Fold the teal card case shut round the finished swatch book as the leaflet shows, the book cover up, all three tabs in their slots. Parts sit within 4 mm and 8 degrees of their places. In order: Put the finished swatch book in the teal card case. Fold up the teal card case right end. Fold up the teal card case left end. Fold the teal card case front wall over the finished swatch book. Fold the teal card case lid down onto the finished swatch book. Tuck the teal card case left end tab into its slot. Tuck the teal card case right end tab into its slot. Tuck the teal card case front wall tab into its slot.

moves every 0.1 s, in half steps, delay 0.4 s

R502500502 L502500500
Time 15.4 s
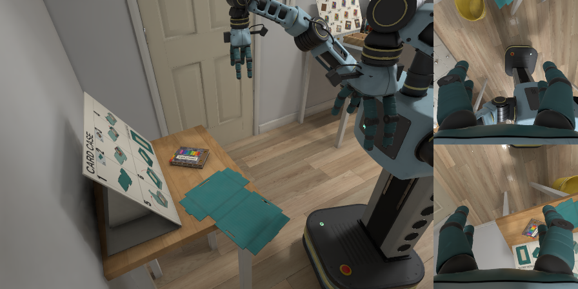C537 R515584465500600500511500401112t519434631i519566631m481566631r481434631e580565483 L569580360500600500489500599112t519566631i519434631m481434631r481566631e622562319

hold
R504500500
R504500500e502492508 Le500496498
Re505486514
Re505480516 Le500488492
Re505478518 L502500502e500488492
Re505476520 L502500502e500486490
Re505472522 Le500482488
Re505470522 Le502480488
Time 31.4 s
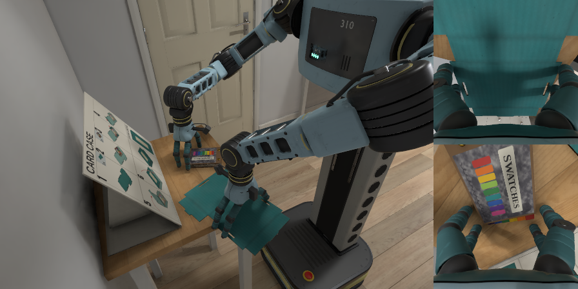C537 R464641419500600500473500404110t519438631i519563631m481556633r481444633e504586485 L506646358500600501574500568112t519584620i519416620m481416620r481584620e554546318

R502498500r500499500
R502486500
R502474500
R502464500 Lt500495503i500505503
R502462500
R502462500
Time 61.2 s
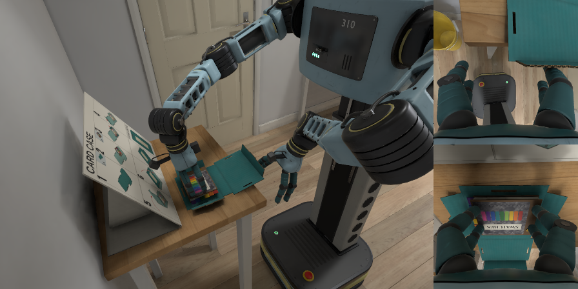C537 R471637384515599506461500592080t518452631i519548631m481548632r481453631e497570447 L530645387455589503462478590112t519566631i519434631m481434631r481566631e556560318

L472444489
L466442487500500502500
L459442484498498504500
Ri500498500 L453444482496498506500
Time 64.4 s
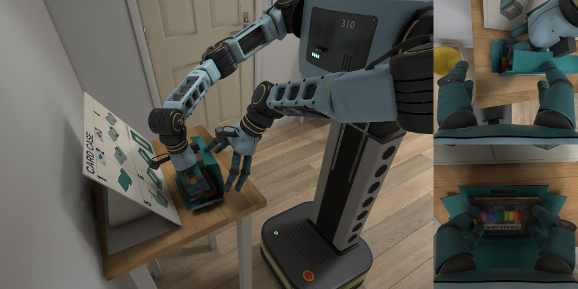C537 R471637384515599506462500592080t518452631i519548631m481548632r481453631e497570447 L495615372446584499463477590112t519567631i519434631m481434631r481566631e560536313

R502502502i500497501r500501500 L494508498t500497501
R502492502t500504500i500492500m500494500r500507500
R500478504t500508501i500487500m500488500r500513500 L496504500t500497502
R488466510496500496500t500500501i500500499m500500499r500499500 L498502500
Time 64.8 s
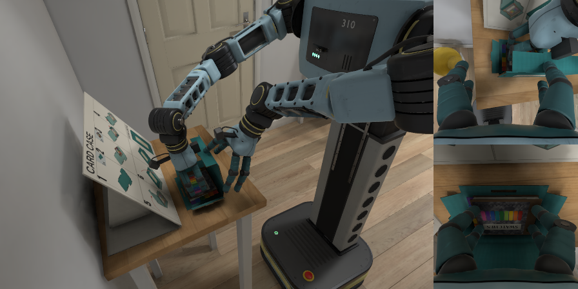C537 R471636384515599506461500592080t519452631i519548631m481548632r481453631e497570447 L494616372446584499463477590112t518567631i519434631m481434631r481566631e559536313

R475462521490502492500t500500499i500501500m500501500r500499500 L498502500t499497502
R456468548480502489500t500500499m500502500 L496502500
R443478574472502489500t500504500i500496500m500496500r500504500 L494504498
R440488596466502491500t500506501 L490506498t499497501
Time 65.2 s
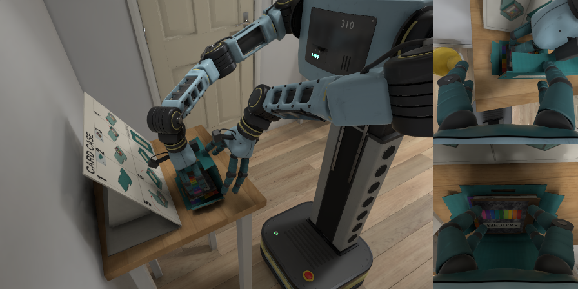C537 R470634384516599507462500592067t519457631i519540631m481541632r481460631e497570448 L493616371446584499463477590112t519566631i519434631m481434631r481566631e559537313

R444492606462502495500m500496500 L488506498
R458496606462502497500t500505500i500495500m500495500r500504500 L486508495t499497500
R474498599460504499500t500504500i500495500m500495500r500504500 L482510493
R499500578460508501500t500504500i500495500m500495500r500504500 L480512491
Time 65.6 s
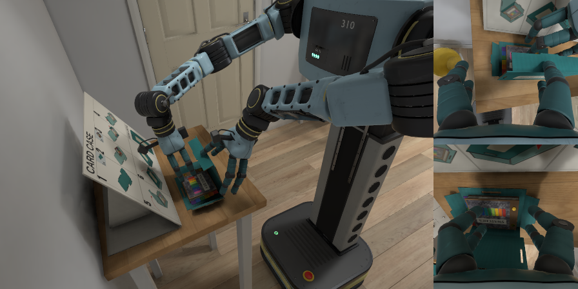C537 R463629392521598494463514592068t519458631i519541631m481542631r481459632e494569457 L492617371446584499463477590112t519566632i519434631m481434631r481566631e559537313

R516502555460510503500t500505500i500495500m500495500r500505500 L478514489
R521500529472506503500t500503499i500495499m500495499r500505499 L480516491
R512500512t500511498i500483497m500483497r500517497 L482516491t498498501
R506500502t500504499i500494499m500494499r500506499 L488512492
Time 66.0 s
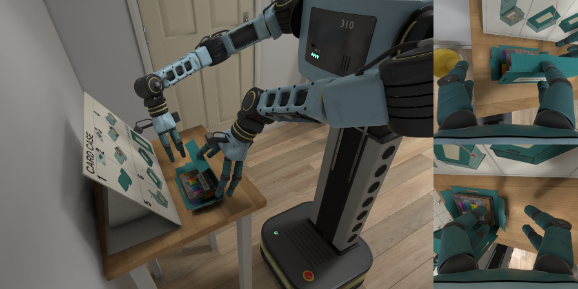C537 R455628410522593470465536586056t519464632i519536631m481537631r481463632e494571480 L489618370446584499463477590112t519565631i519434631m481434631r481566631e559538314

Rt500499500i500503500m500502500r500498500 Lt498499501
R502500500i500508501m500507501
Ri500506501
hold
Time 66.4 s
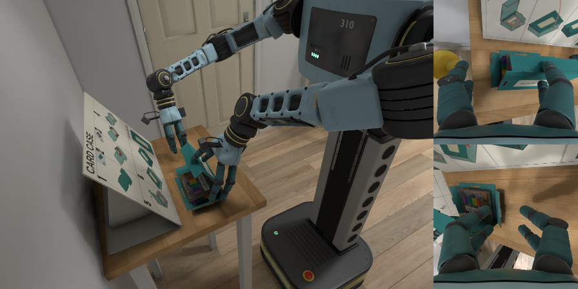C537 R458628415518588455467548581038t519472630i519526630m481526630r481473630e499573496 L485620368446584499463477590112t519566631i519434631m481434631r481566631e557539314

L504504502
L496510500498502498500
L488514496
L484520495
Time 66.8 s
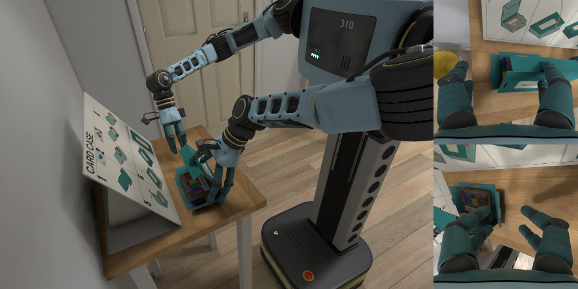C537 R458629415519587455467548581047t519468631i519531631m481531631r481469631e499573496 L484620368446584499463477590112t518566631i519434631m481434631r481566631e557539315

L482522493498502498500e485504517
L482526491500502492500t500499500e485504517
L480526491503504486500
L482524491505506482500
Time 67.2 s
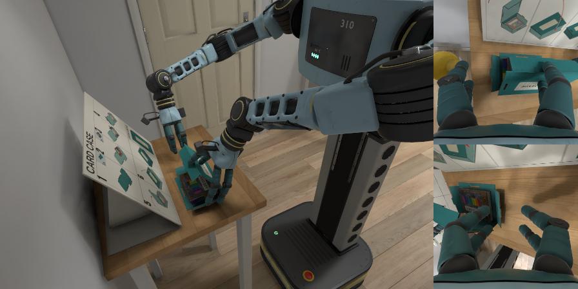C537 R458629415519588455467548581047t519468631i519532631m481531631r481468631e499573496 L482621367446584499463477590112t518566631i519434631m481434631r481566631e557540315

L486520493507506480500t499500500
L490518492507506478500r500498501
L490516494509506476500
L488520492511508472500t499501500r500497501
